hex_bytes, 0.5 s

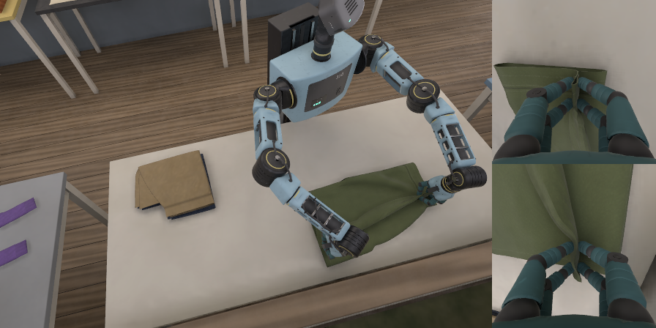R 238 1012 291, -5 97 25, 21 26 -94, 2, tips 18 -6 131, 19 12 131, -19 11 131, -19 -5 131. L 621 1012 472, -5 97 22, 21 22 -95, 1, tips 19 11 129, 19 -6 131, -19 -7 131, -19 10 131. Base. Camera 1041, -5 85 53, 100 6 0

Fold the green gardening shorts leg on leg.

7FB87C7C27587FD804797801647832800A05875800A018748005D586A7F98707CB7578097F579F80197C82F8005D18708005DB86F800A0E86F800800800
